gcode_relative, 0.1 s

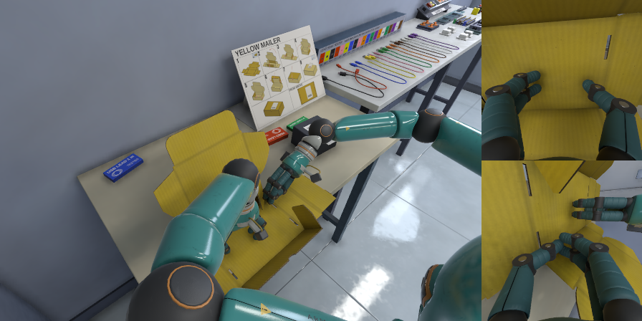R 549 92 840, -8 82 -57, -6 56 82, 0, tips 0 -6 144, 12 4 146, -12 2 146. L 500 230 819, 1 -1 -100, 2 100 -1, 65, tips 0 42 146, 12 -40 147, -12 -40 147. Base. Camera 201 453 1444, 58 -44 -68, -60 -80 0

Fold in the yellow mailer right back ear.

T1 G91 G1 X5.0 Y9.2 Z-3.4
T2 G91 G1 X0.0 Y0.0 Z0.0 A0.0 B0.0 C0.0 S66.0
